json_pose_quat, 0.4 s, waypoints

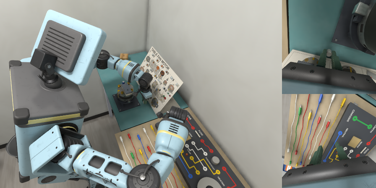R 497 -355 1012, -1 -1 -100, 86 52 -1, 42. L 568 7 886, 1 -1 -100, 5 100 -1, 16. Base. Camera 158 -608 1794, 35 56 -75, 87 -50 3
{"right": {"position": [0.497, -0.355, 1.012], "rotation": [0.002, -0.492, -0.871, 0.006], "gripper": 0.042}, "left": {"position": [0.568, 0.007, 0.886], "rotation": [0.003, 0.026, 1.000, -0.003], "gripper": 0.016}, "base": [0.000, 0.000, 0.000]}

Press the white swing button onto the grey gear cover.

{"right": {"position": [0.496, -0.355, 1.013]}, "left": {"position": [0.542, 0.011, 0.977], "rotation": [0.001, 0.254, 0.967, -0.004], "gripper": 0.000}}
